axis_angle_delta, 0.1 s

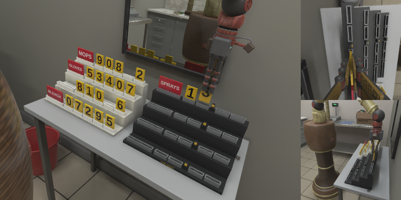R 775 -97 984, 0 1 -100, -97 -26 0, 5. Base. Camera 131 -399 1272, 65 58 -49, 71 -69 13

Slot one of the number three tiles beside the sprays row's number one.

position: 0.0 0.0 -1.0; rotation: -0.02 -1.00 -0.04 0.4; gripper: 0.0
